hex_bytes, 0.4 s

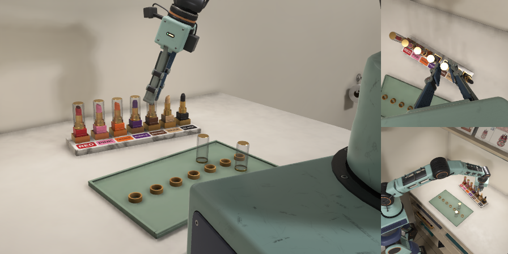R -80 223 858, -34 94 7, 22 0 98, 24. Camera 328, 1 34 94, 100 -4 0

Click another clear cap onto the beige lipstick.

7FD7F6807800800800B7E
